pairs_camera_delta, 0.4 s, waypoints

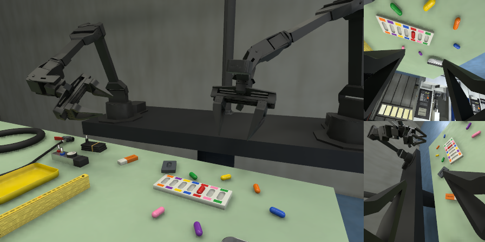R -218 -45 615, 95 30 -4, -26 78 -57, 64. L 121 27 512, -29 93 -23, 87 16 -46, 66. Camera 301, -2 -96 -26

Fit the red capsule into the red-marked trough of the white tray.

done
